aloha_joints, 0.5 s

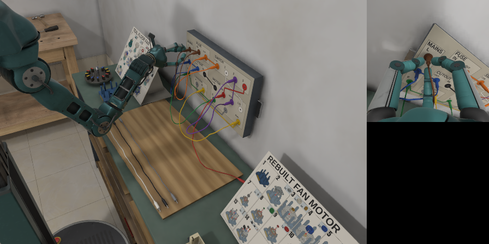R joints -19 25 105 30 -47 65, 689 204 1200, 100 1 -1, 1 -100 7, 18, tips 0 -17 152, 15 9 152, -15 9 152. Torso joints 724. Base. Camera 121 -834 1766, 38 67 -63, 88 -48 2
[-0.333, 0.442, 1.825, 0.523, -0.821, 1.129, 0.12, 0.000, -0.017, 0.152, 0.015, 0.009, 0.152, -0.015, 0.009, 0.152, 0.724, 0.000, 0.000, 0.000]

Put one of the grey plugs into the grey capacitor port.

[-0.343, 0.411, 1.884, 0.498, -0.841, 1.156, 0.12, 0.000, -0.017, 0.153, 0.015, 0.009, 0.152, -0.014, 0.008, 0.152, 0.724, 0.000, 0.000, 0.000]
